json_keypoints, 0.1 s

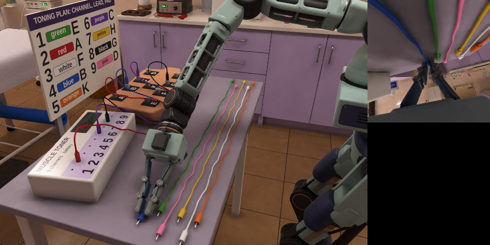R 453 518 21, -9 82 -57, -99 -10 1, 10. Base. Camera 133 965 549, 38 -78 -49, -90 -44 -1
{"arm": {"points": [463.3, 420.2, 89.7, 467.8, 519.9, 21.3, 437.7, 516.9, 21.6]}, "base": [0.0, 0.0, 0.000]}

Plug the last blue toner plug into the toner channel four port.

{"arm": {"points": [463.7, 420.1, 117.4, 457.9, 515.3, 43.9, 438.1, 512.1, 44.1]}, "base": [-0.1, 0.1, 0.000]}
